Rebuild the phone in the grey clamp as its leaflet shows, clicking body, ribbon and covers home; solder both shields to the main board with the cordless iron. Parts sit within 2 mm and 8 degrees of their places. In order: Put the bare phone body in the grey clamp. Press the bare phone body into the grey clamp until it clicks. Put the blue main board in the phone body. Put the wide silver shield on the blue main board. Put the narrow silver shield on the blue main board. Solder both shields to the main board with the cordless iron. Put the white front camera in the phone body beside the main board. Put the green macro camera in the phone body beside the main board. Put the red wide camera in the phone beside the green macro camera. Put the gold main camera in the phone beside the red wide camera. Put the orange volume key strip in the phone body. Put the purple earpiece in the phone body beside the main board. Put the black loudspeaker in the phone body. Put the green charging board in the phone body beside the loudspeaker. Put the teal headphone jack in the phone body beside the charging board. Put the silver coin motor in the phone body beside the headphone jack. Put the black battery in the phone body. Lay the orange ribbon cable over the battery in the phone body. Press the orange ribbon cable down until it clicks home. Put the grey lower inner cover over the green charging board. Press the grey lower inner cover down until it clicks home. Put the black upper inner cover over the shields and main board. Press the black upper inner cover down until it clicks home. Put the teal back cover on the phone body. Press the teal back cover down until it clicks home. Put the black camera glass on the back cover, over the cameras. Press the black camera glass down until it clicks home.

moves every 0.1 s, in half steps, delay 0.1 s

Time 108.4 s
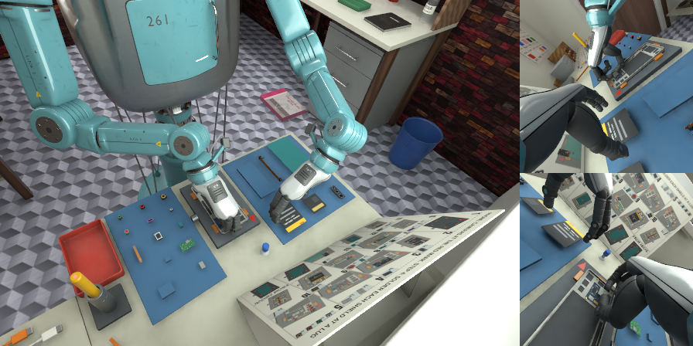C552 R493657335501600500560499420004t518533606i519559608m506543569e406614366 L532650344500600499575500566081t515501624i521406625m504406625e538596427

R496504501502502490500
R496504501502502492500
hold
hold
hold
hold
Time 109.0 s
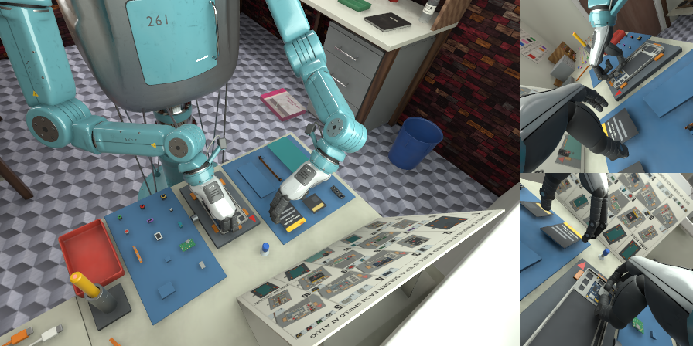C552 R493658335505600501559498419004t518533606i519559608m506543569e403614367 L532650344500600499575500566081t515501624i521406625m504406625e538596427

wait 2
R502500500496500499500
R502500500492500498500
R502500500494498499500
hold
R500500500498500500500
hold
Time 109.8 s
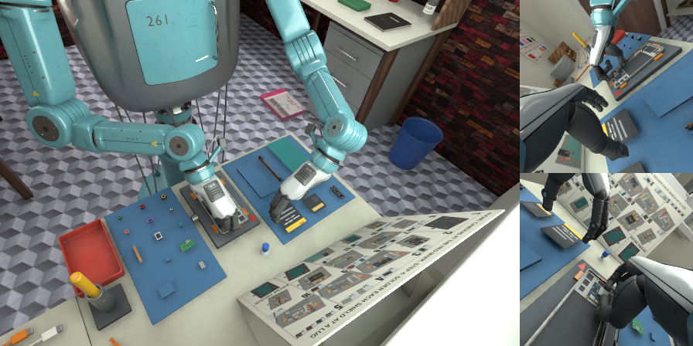C552 R493658335506600497559494420004t518533606i519559608m506543569e403614367 L532650344500600499575500566081t515501624i521406625m504406625e538596427

hold
hold
hold
hold
R498500500
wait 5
Rt500501499i500499499
Rt501500500i500499500
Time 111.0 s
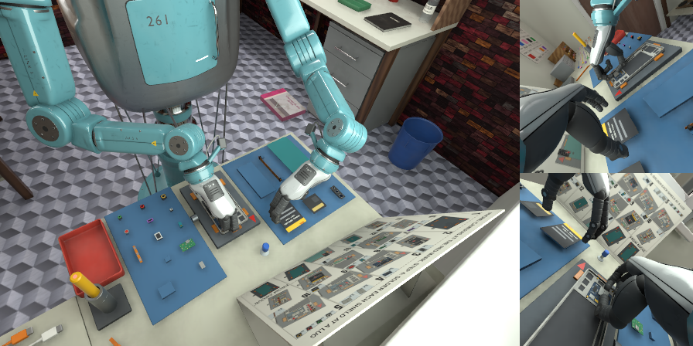C552 R493658335507600497559493419004t518533606i519559608m506543569e402614368 L532650344500600499575500566081t515501624i521406625m504406625e538596427

Rt500499500i500501500
Rt500498500i500502500
Rt500497500i500503500
Rt500499500i500503500m500500502
Ri499502500m500500504
